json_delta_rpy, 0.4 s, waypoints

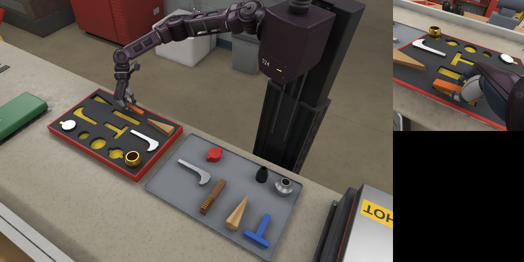R 520 -358 51, -25 41 -88, 94 31 -12, 7, tips 13 25 105, 13 51 106, 6 37 57, -8 34 50, -18 34 46. Base. Camera 861 504 849, -42 -54 -73, -78 62 0

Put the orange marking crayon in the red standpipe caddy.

{"arm": {"position": {"x": 0.4, "y": -0.2, "z": -6.1}, "rotation": {"roll": 5.3, "pitch": -3.2, "yaw": 0.1}, "grip": 0.00, "thumb": {"thumb_x": 1.6, "thumb_y": 6.3, "thumb_z": -1.3}, "index": {"index_x": 0.9, "index_y": -6.4, "index_z": -1.7}, "middle": {"middle_x": -0.1, "middle_y": -0.1, "middle_z": -0.2}, "ring": {"ring_x": -0.1, "ring_y": -0.9, "ring_z": 0.7}, "little": {"little_x": 0.2, "little_y": 0.0, "little_z": 0.0}}, "base": {"forward": 0.1, "left": 0.0, "turn_left": 0.0}}
